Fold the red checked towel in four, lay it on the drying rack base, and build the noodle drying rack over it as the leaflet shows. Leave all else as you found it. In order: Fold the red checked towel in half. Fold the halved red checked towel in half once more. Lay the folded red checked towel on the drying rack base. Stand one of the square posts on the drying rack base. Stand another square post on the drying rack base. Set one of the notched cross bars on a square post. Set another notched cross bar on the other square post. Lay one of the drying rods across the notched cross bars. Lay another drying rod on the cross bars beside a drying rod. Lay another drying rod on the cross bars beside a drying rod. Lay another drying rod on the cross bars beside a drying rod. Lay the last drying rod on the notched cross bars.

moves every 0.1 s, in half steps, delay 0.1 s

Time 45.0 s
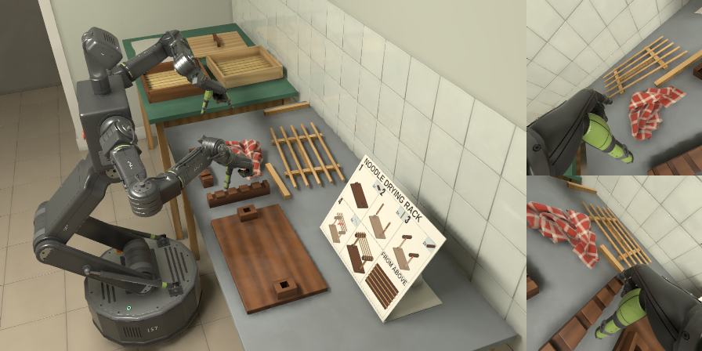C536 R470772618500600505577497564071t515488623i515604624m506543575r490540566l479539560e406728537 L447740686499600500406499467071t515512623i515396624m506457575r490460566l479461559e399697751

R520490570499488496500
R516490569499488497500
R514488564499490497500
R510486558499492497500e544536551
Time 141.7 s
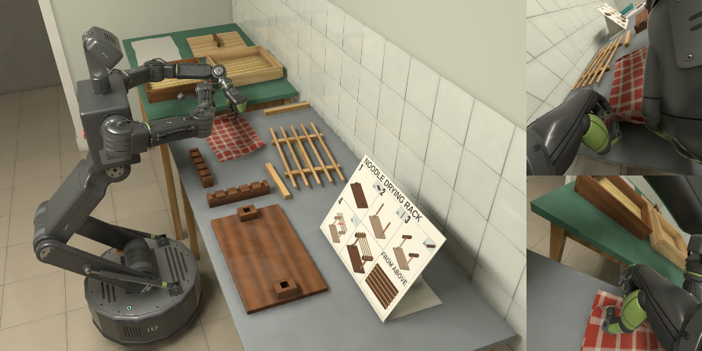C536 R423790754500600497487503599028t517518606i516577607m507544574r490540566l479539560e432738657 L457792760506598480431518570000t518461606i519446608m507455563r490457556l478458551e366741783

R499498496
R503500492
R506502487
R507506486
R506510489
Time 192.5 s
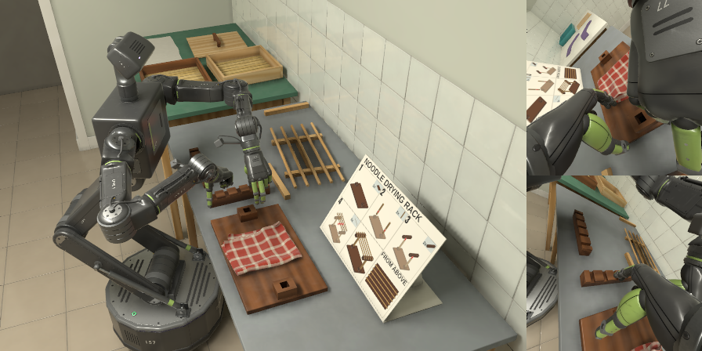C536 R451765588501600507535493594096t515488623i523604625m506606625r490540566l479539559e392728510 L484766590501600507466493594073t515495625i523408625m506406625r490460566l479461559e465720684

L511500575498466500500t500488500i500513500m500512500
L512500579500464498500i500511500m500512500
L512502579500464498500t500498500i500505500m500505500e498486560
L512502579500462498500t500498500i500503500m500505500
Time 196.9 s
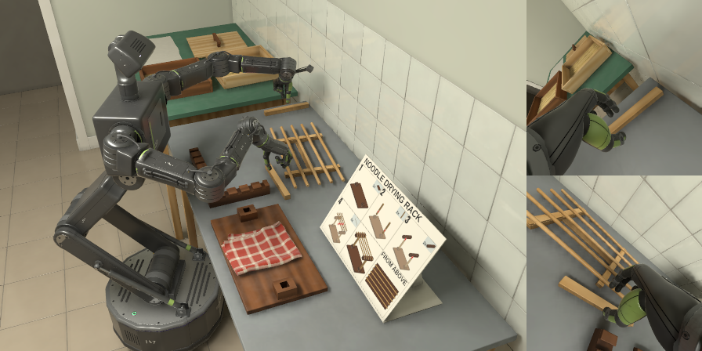C536 R502775639500600500594500533038t515520624i524573625m506574625r490540566l479539559e449736560 L514775773499600499521499402038t515480624i523426625m506427625r490460566l479461559e444722752

L500496524502488498500
L499496512500494500500
L498496502500498500500
hold
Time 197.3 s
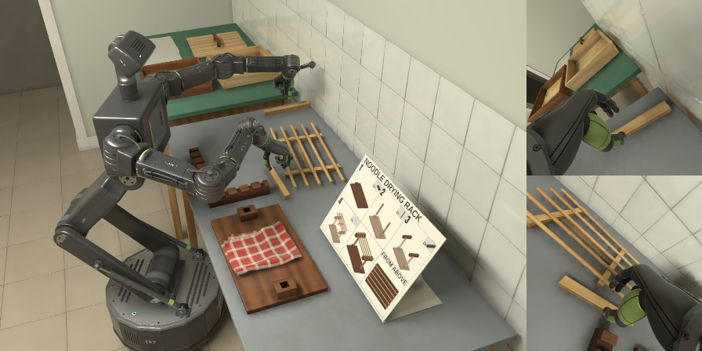C536 R502775639500600500594500533038t515520624i524573625m506574625r490540566l479539559e449736560 L516775781499600500534500406038t515480624i523426625m506427625r490460566l479461559e448722748

hold
hold
hold
R498498496 L496496496
R497498494 L495496494
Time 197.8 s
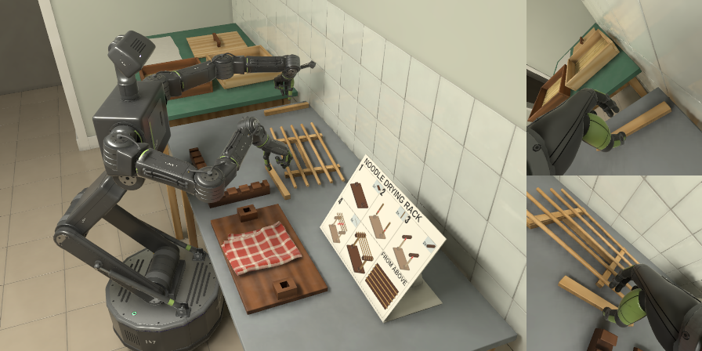C536 R502775639500600500594500533038t515520624i524573625m506574625r490540566l479539559e449736560 L516775781499600500534500406038t515480624i523426625m506427625r490460566l479461559e448722748

hold
hold
hold
R498504498 L496504496
R498512498 L495512494
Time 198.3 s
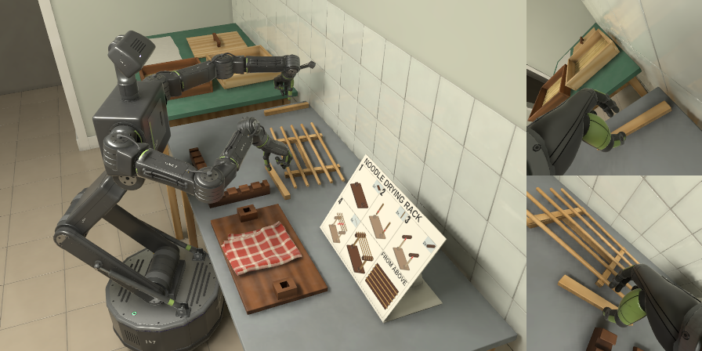C536 R502775639500600500594500533038t515520624i524573625m506574625r490540566l479539559e449736560 L515775780499600500534500406038t515480624i523426625m506427625r490460566l479461559e447722748

R498524498 L495522494500502498500
R498532498500500498500 L494530497
R498538498 L494536497
R498540498 L495538494
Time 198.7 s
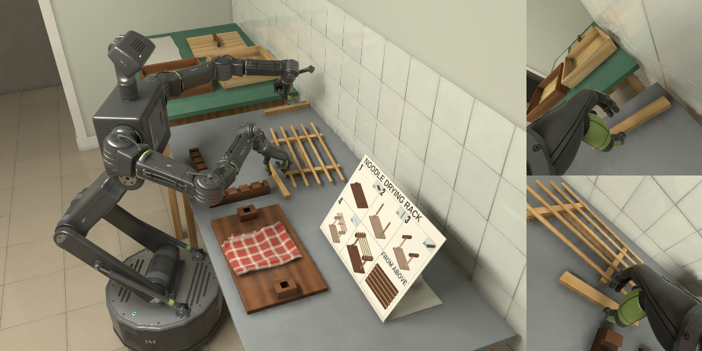C536 R502781639500600500594500533038t515520624i524573625m506574625r490540566l479539559e449739560 L515781780500600500533500406038t515480624i523426625m506427625r490460566l479461559e446724749

R498536496 L498534496
R498528498 L498528498
R498520498 L496518498
R498510498 L496510498
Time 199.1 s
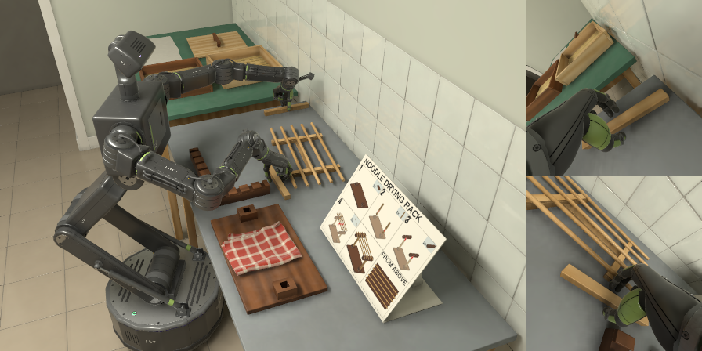C536 R502789638500600500594500533038t515520624i524573625m506574625r490540566l479539559e447743560 L514789780500600500533500406038t515480624i523426625m506427625r490460566l479461559e447728749

R498504498 L498502498
R498500498
hold
hold
Rt500505500i500495500m500496500 Lt500495500i500504500m500505500
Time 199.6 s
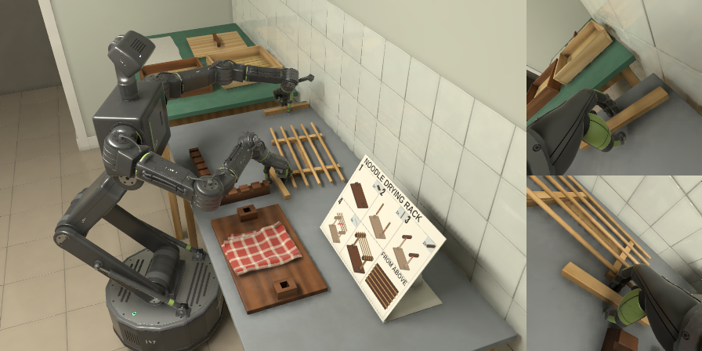C536 R502790638500600500594500533038t515520624i524573625m506574625r490540566l479539559e447744560 L514790779500600500533500406038t515480624i523426625m506427625r490460566l479461559e447729748

hold
Ri500495500m500496500 Li500505500m500505500
Rt500504500i500495500m500496500 Lt500496500i500505500m500505500
Ri500495500m500496500 Li500505500m500505500
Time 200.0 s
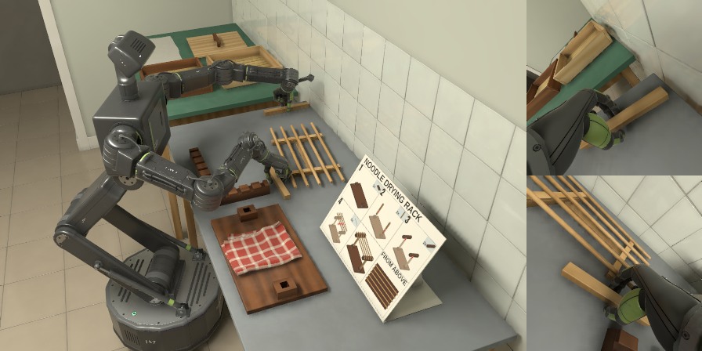C536 R502790638500600500594500533028t515525624i524568625m506569625r490540566l479539559e447744560 L514790780500600500533500406028t515475624i523431625m506433625r490460566l479461559e447729748

Rt500504500i500495500m500496500 Lt500496500i500505500m500505500
Rt500504500i500495500m500496500 Lt499496500i500505500m500505500
Rt500504500i500495500m500496500 Lt499496500i500505500m500505500
Rt500499500i500500499m500496500 Lt500501500i500505500m500500499
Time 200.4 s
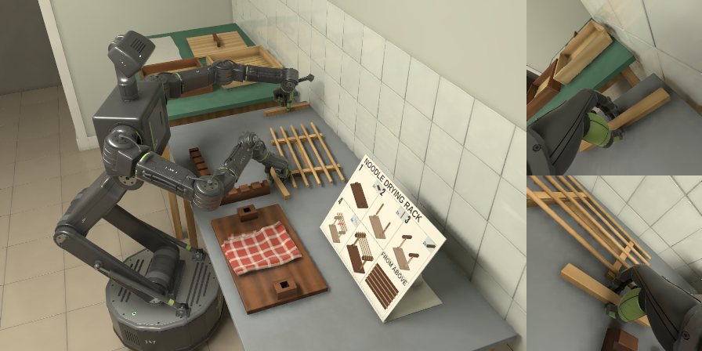C536 R502790638500600500594500533020t515528625i524563626m506564625r490540566l479539559e447744560 L514790780500600500533500406020t515472625i524437626m506438626r490460566l479461559e447729748

Ri500501499m500498500 Lt500495499i500501500m500502499
Rt500506498i499496499 Lt501490497i500502498m500504498r500500498l500500498
Rt501512497i499493499m500498499r500500498l500500498 Lt501486496i499503498m500506498r500500497l501500497
Rt501514497i499492499m500496498r500500497 Lr500500497
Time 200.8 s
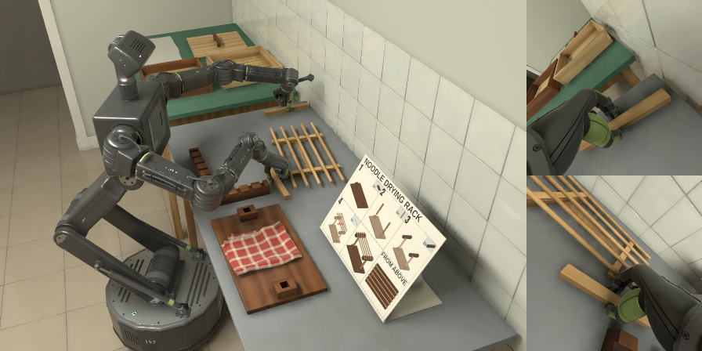C536 R502790638500600500594500533020t515528624i524562625m506562625r490540566l479539559e447744560 L514790780500600500533500406019t515472624i524438625m506438625r490460565l479461559e447729748

Rr500500497l501500497 Lt501489497i499506498r500500497l501499497
R498494498i499493498r500500497 L498492498r500500497
R498488498r500500497l501501498 L498484498i499506499r500500497l500500498
R498474498r500500497l500500498 L496472498m499507498r500500497l500500498
